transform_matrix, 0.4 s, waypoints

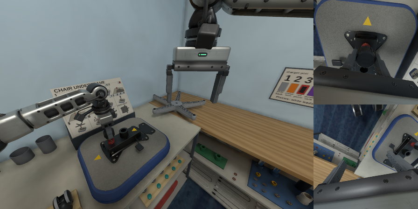R 395 -84 432, 0 0 -100, 0 100 0, 110. L 509 245 195, 1 0 -100, 78 62 0, 45. Base. Head 2 27. Camera 131 3 545, 89 3 -46, 3 -100 0
right matrix: -1.000 0.000 0.000 0.395 0.000 1.000 0.000 -0.084 0.000 0.000 -1.000 0.432; gripper: 0.110
left matrix: -0.622 0.783 0.006 0.509 0.783 0.622 -0.002 0.245 -0.006 0.004 -1.000 0.195; gripper: 0.045
base: 0.000 0.000 0.000
head: 0.031 0.474

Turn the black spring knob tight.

left matrix: -0.098 0.995 0.012 0.509 0.995 0.098 -0.007 0.246 -0.008 0.012 -1.000 0.195; gripper: 0.041
